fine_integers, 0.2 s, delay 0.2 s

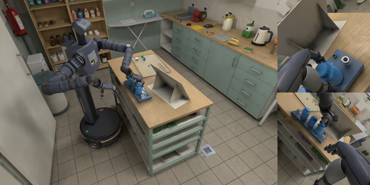R 432 -364 1093, 0 0 -100, 56 83 0, 96, tips 15 -12 123, 21 106 124, 4 106 125, -13 107 122, -28 104 102. L 574 -59 969, 2 -1 -100, -92 -39 -2, 50, tips 15 -13 124, 24 -79 126, 6 -78 126, -10 -40 65, -21 -39 59. Base. Camera 993 -1260 1930, -26 73 -63, 96 29 -5
43181,-36352,109301,9258,29979,46,9600,1499,-1200,12308,2109,10567,12423,397,10619,12530,-1253,10669,12163,-2814,10436,10223,57407,-5899,96911,-26190,17296,-412,5027,1527,-1340,12446,2359,-7894,12578,577,-7839,12578,-977,-4004,6489,-2112,-3884,5852,0,0,0

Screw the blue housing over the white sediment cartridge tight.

43188,-36302,109319,9256,29977,34,9600,1493,-1192,12310,2112,10562,12425,393,10616,12531,-1256,10666,12164,-2816,10434,10224,57453,-5890,96864,-17990,25943,-371,3447,1828,-5179,11343,2157,-5784,12073,578,-5631,11875,-975,-4001,6082,-2001,-3984,5435,-14,5,0
